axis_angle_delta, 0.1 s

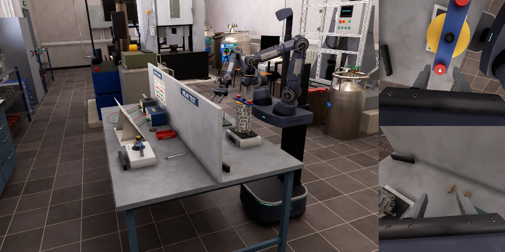R 470 -157 249, 67 47 -57, 57 -82 0, 59. L 371 165 363, 0 0 -100, -98 -19 0, 46. Base. Camera 1308 1755 848, -29 -89 -36, -95 32 -4

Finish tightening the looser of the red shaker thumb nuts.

left position: 0.0 1.1 -0.7; rotation: 0.00 0.00 1.00 24.5
base: 0.0 0.0 0.0
